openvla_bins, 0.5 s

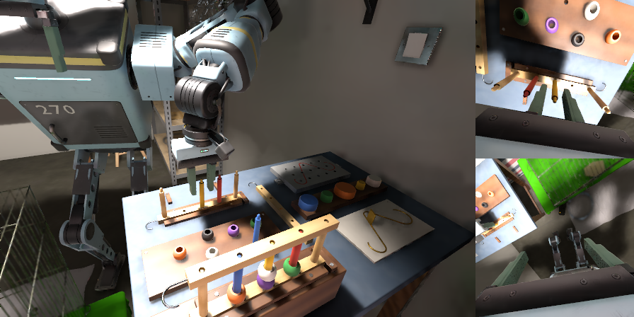R -384 -169 411, -5 87 48, -98 4 -19, 110. L -84 66 537, -5 87 49, -89 18 -42, 31. Base. Camera 1153, 5 -87 -48

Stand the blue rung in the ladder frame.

128 128 128 128 128 128 255 132 120 114 128 128 128 78 128 128 128
